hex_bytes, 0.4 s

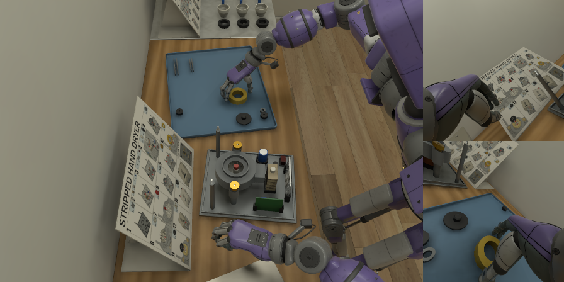R 88 998 1042, 0 100 0, -94 0 -35, 86, tips 15 -4 125, 24 98 126, 7 97 125, -10 40 66. L 20 855 386, -54 82 19, 77 58 -27, 12, tips 15 -33 124, 23 -60 125, 6 -60 125, -10 -40 66. Base. Camera 1027, -1 78 63, 100 1 0

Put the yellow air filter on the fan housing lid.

8008008008008008004DA8008868007FE771800800760800800800800800800800800800800E0E800800800800800800800800800800800800800800800
